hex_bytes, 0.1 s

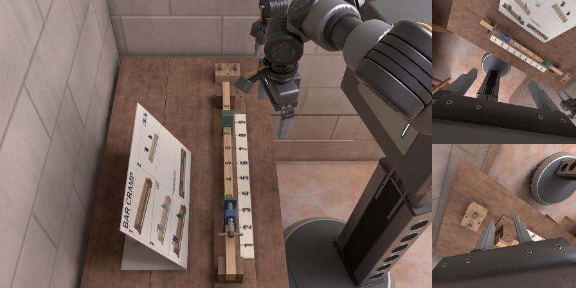R 175 1078 1201, -8 99 -7, 73 1 -68, 40. L 129 740 638, 0 100 0, -30 0 95, 110. Base. Camera 1251, 0 80 60, 100 -1 0

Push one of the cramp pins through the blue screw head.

7D370A86681276885CA26800800800800800800000800800800
